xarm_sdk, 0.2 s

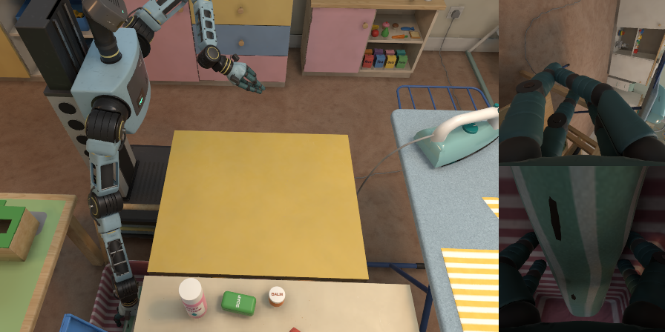R 88 -631 238, -5 -26 -96, 100 1 -5, 90, tips 19 -53 131, 19 53 131, -19 53 131, -19 -53 131. L 528 123 760, 82 0 -57, 57 0 82, 0, tips 19 -21 123, 19 -31 140, -19 -10 140, -19 10 140. Base. Camera 547 -1003 1795, -3 58 -81, 100 5 0
right.set_servo_cartesian([88.3, -631.0, 237.7, -176.7, 15.2, 91.6])
right.set_gripper_position(683)
right.move_thumb(18.6, -53.0, 130.8)
right.move_index(18.6, 53.0, 130.9)
right.move_middle(-18.6, 52.7, 130.8)
right.move_ring(-18.6, -52.8, 130.7)
left.set_servo_cartesian([528.3, 122.6, 759.8, 124.9, 0.0, 90.2])
left.set_gripper_position(0)
left.move_thumb(18.5, -21.4, 123.3)
left.move_index(18.6, -30.8, 139.5)
left.move_middle(-18.6, -10.3, 139.6)
left.move_ring(-18.6, 10.0, 139.7)
base.move(0.0, 0.0, 0.0)

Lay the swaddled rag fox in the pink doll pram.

right.set_servo_cartesian([89.4, -628.2, 248.0, -176.8, 15.2, 91.6])
right.set_gripper_position(671)
right.move_thumb(18.7, -52.5, 131.3)
right.move_index(18.6, 52.0, 130.9)
right.move_middle(-18.6, 52.0, 131.4)
right.move_ring(-18.6, -51.8, 130.7)
left.move_thumb(18.5, -27.2, 118.7)
left.move_index(18.6, -19.3, 138.8)
left.move_middle(-18.6, -10.6, 139.5)
left.move_ring(-18.6, 10.5, 139.4)
